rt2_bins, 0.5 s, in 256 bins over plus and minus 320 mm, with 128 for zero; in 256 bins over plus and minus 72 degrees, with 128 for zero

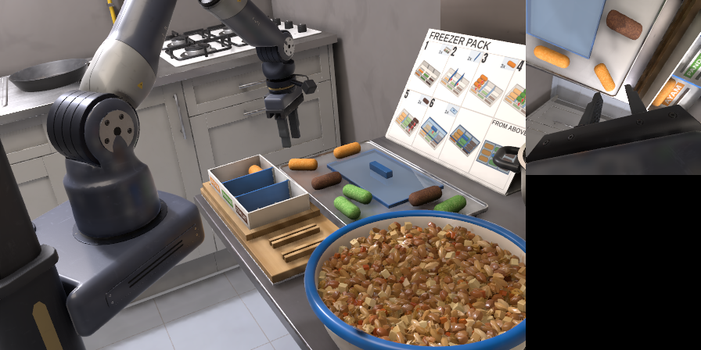R 565 -40 860, 4 -2 -100, -99 -10 -4, 43. Base. Camera -454 -709 1347, 72 55 -43, 54 -83 -14

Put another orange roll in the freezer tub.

0 136 124 114 130 132 141 155 128 128 128
